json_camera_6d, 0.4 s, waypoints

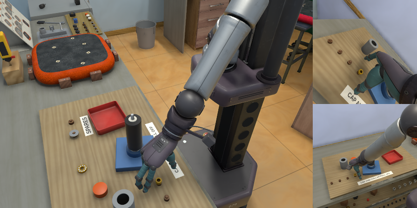R 6 210 748, -2 77 64, -77 39 -50, 96, tips 15 -12 123, 24 102 126, 6 106 125, -10 40 66, -22 39 60. Camera 1478, 0 -76 -65
{"arm": {"position": [0.006, 0.210, 0.748], "rotation": [0.635, 0.501, -0.588, -0.772, 0.395, -0.498], "gripper": 0.096, "thumb": [0.015, -0.012, 0.123], "index": [0.024, 0.102, 0.126], "middle": [0.006, 0.106, 0.125], "ring": [-0.010, 0.040, 0.066], "little": [-0.022, 0.039, 0.060]}}

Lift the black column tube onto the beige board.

{"arm": {"position": [0.001, 0.169, 0.723], "rotation": [0.614, 0.512, -0.600, -0.789, 0.382, -0.481], "gripper": 0.070, "thumb": [0.015, 0.006, 0.124], "index": [0.024, 0.088, 0.125], "middle": [0.006, 0.088, 0.125], "ring": [-0.010, 0.040, 0.065], "little": [-0.021, 0.039, 0.060]}}
